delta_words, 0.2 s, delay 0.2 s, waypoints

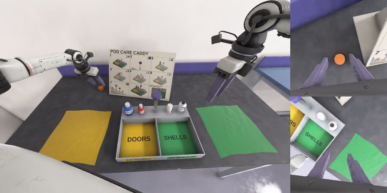R 281 307 300, 0 100 -1, 85 1 53, 53. L -332 477 585, 7 94 33, 98 0 -22, 64. Base. Head 18 46. Camera 531, 0 72 69, 100 0 0

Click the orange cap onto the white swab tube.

R down 1 tipaway 1 L down 7 near 1 tipaway 0 B500500500
